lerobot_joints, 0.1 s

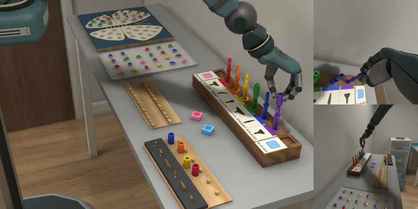R joints 25 63 72 7 0, 718 -287 155, 3 -1 -100, 91 -42 3, 9, tips 16 34 124, 21 57 125, 4 58 125. Torso joints 776. Base. Camera 211 -1149 747, 17 82 -55, 98 -21 -1
{"j1.pos": 24.7, "j2.pos": 62.7, "j3.pos": 71.8, "j4.pos": 6.7, "j5.pos": 0.0, "grip.pos": 9, "thumb_x.pos": 15.7, "thumb_y.pos": 34.2, "thumb_z.pos": 123.9, "index_x.pos": 21.0, "index_y.pos": 57.4, "index_z.pos": 125.2, "middle_x.pos": 4.3, "middle_y.pos": 58.5, "middle_z.pos": 124.8, "t1.pos": 775.7, "forward.pos": 0.0, "left.pos": 0.0, "turn_left.pos": 0.0}

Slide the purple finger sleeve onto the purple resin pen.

{"j1.pos": 24.7, "j2.pos": 63.2, "j3.pos": 71.6, "j4.pos": 6.4, "j5.pos": 0.0, "grip.pos": 0, "thumb_x.pos": 15.9, "thumb_y.pos": 44.2, "thumb_z.pos": 120.9, "index_x.pos": 20.2, "index_y.pos": 50.8, "index_z.pos": 123.1, "middle_x.pos": 4.8, "middle_y.pos": 55.0, "middle_z.pos": 123.5, "t1.pos": 775.7, "forward.pos": 0.0, "left.pos": 0.0, "turn_left.pos": 0.0}
